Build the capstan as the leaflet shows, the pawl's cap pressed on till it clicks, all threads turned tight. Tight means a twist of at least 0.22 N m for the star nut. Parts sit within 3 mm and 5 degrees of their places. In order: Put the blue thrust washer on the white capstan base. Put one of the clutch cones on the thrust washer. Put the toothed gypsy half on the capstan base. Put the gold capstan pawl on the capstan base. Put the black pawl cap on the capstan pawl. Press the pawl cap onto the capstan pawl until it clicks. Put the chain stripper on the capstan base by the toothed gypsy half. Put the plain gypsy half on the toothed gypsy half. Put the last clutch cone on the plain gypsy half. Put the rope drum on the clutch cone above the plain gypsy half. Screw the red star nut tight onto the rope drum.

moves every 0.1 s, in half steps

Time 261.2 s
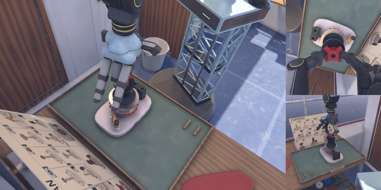C552 R489617362500600500453500412025t500474675i530622659m500522678r470618663e532474441

R498500499502600501500t500518493i500492506m500470487r500496504
R500500500500600500500t500518493i500492506r500494504
R499500502500598500500i500492506r500494504
R499498502500598500500i500492505r500492505
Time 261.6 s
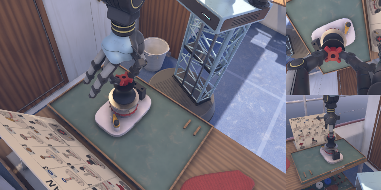C552 R489617362500600500407500463023t500475675i530613666m500521678r470611668e539474436

R499500502503598499500i500492505r500492505
R499498502502592501500i500492505r500492505
R501498503500560500500t500517494i500492505r500493504
R502498501500524500500i500492505r500494503
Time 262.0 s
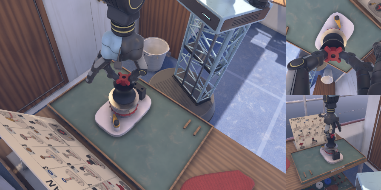C552 R488616362500600500401500516023t500475675i530603672m500521678r470602673e544474432

Ri500491504
Rr500496501
R502498501500502500500i500496502r500496501
R501500503500512500500r500496502
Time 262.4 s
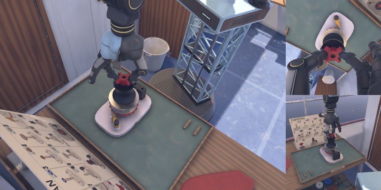C552 R488617362500600500402500518023t500475675i530595676m500521678r470596675e544474432

R501498503500522500500
R502498501500518500500
hold
hold
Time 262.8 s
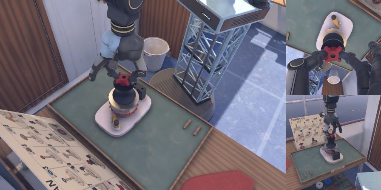C552 R488616362499600500404500527023t500475675i530595676m500522678r470595677e545474431

R502500501501516498500
R502500501501526498500
R500500500500522500500
hold
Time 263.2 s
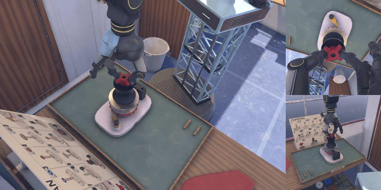C552 R488616362500600500408500538024t500475675i530595676m500522678r470594677e546475431

hold
R499500497500508500500
R499500497500514500500
hold
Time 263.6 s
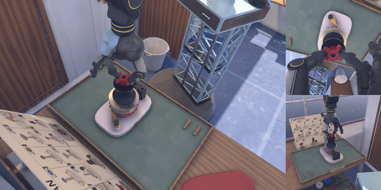C552 R489616362500600500409500541024t500475675i530595676m500522678r470594677e547475430

hold
R499500497498508499500
hold
R499500497500508500500
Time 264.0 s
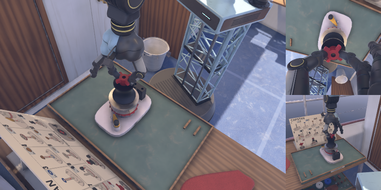C552 R489616362500600500409500541024t500474675i530595676m500522678r470594677e547474431

hold
hold
R499500497500498500500t500514495m500478491
R499500497500488500500t500505499m500492498
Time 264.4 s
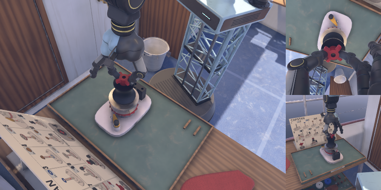C552 R489616362500600500407500537024t500475675i530595676m500522678r470594677e547474431

R499500497500484500500t500499500m500501500
R499500497498484499500
R499498497498488499500t500499500
R498494499t500498500m500500499
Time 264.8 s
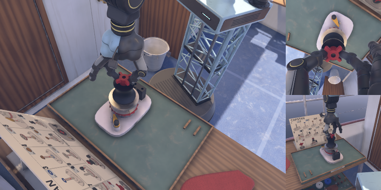C552 R488616362500600500404500528028t500473676i530595676m500524678r470594677e545474432

R500488500t500496500m500502500
R500482500t500492500i500510495m500507500r500510495
R500470500t500489500i500517491m500512500r500517491
R502462504500502500500t500488500i500522486m500512500r500521487
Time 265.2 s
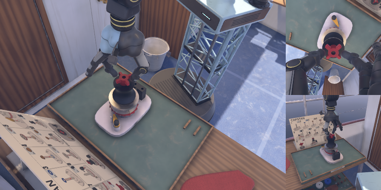C552 R488612362500600499404500528045t500465676i530607670m500533678r470607671e546473433

R515462520493508503500t500490500m500510500r500519487
R529470539484516506500t500494500i500512490r500513490
R535472548477520509500i500508493r500508493
R532476546476522510500t500499500
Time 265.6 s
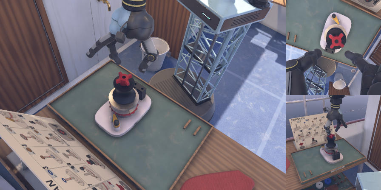C552 R494605369495599488408500538059t500457676i530622659m500540678r470620661e553465444

R528480541476522510500i500503498r500505496
R529482539475522512500i500502499r500505496
R531478540477522513500
R531478540478522514500
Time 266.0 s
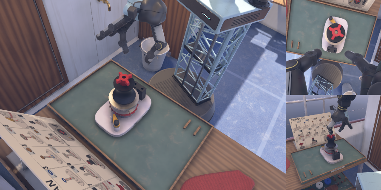C552 R499601377483595473415500552059t500457676i530625657m500540678r470624658e562457459

R532478539482520512500
R529480539485516511500
R519486525
R508496510498504503500
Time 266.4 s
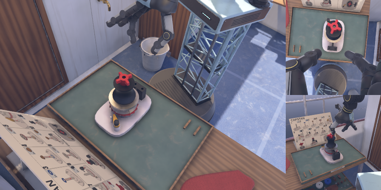C552 R504597383475590466420500560059t500457676i530625657m500540678r470624657e570453471

hold
hold
hold
hold
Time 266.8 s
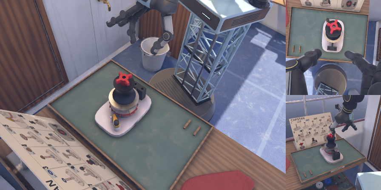C552 R504598383474591466421500561059t500457676i530625657m500540678r470624657e571453471

hold
hold
hold
hold
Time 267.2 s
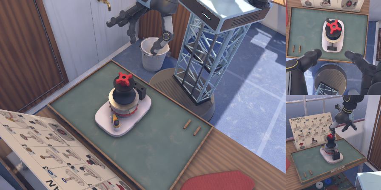C552 R504598383474591467420500561059t500457676i530625657m500540678r470624657e571453471

hold
hold
hold
hold
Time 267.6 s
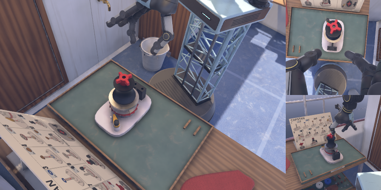C552 R504598383474591467420500561059t500457676i530625657m500540678r470624657e571453471

done
